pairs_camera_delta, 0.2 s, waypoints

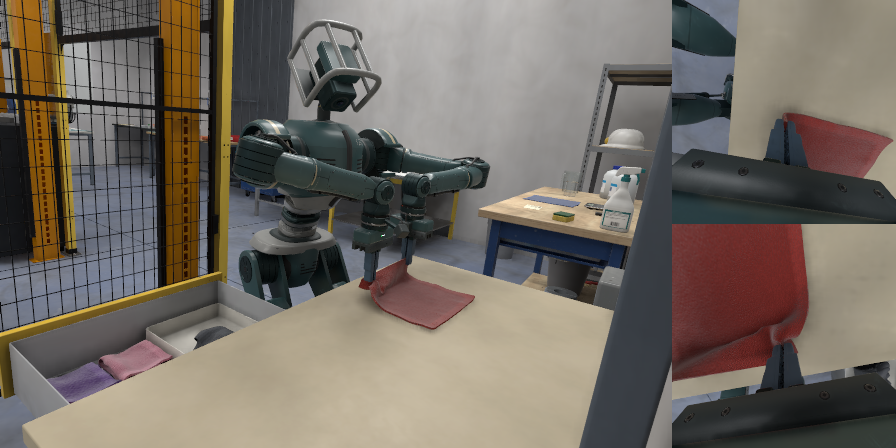R 82 125 1027, -7 97 23, -60 14 -79, 3. L 197 99 1178, -8 97 24, 80 20 -56, 3. Base. Camera 568, 8 -97 -24

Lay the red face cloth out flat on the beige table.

R: position x=-15 y=+13 z=+15 rotation rx=-0.1 ry=+0.1 rz=+0.2 grip=-3 | L: position x=-16 y=+13 z=+15 rotation rx=+0.0 ry=+0.0 rz=+0.2 grip=-3 | base forward=+0 left=+0 turn_left=+0.0
